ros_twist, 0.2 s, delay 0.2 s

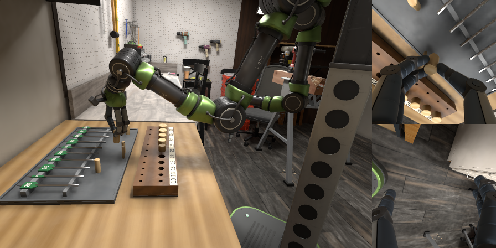R 416 -229 691, 37 -5 -93, 84 -41 36, 126, tips 0 -75 146, 12 74 147, -12 74 147. L 480 513 900, 0 1 -100, 100 -10 0, 9, tips 0 11 143, 12 -16 146, -12 -14 147. Base. Camera -89 927 1177, 53 -78 -34, -81 -58 6

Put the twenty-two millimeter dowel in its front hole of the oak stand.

right_twist: {linear: {x: 0.000, y: 0.000, z: 0.000}, angular: {x: 0.00, y: 0.00, z: 0.00}}
right_gripper: {position: 0.126}
right_thumb: {thumb_x: 0.000, thumb_y: 0.000, thumb_z: 0.000}
right_index: {index_x: 0.000, index_y: 0.000, index_z: 0.000}
right_middle: {middle_x: 0.000, middle_y: 0.000, middle_z: 0.000}
left_twist: {linear: {x: -0.216, y: -0.091, z: -0.002}, angular: {x: 0.00, y: 0.02, z: 0.04}}
left_gripper: {position: 0.000}
left_thumb: {thumb_x: 0.000, thumb_y: 0.000, thumb_z: 0.000}
left_index: {index_x: 0.000, index_y: 0.000, index_z: 0.000}
left_middle: {middle_x: 0.000, middle_y: 0.000, middle_z: 0.000}
cmd_vel: {linear: {x: 0.000, y: 0.000}, angular: {z: 0.00}}
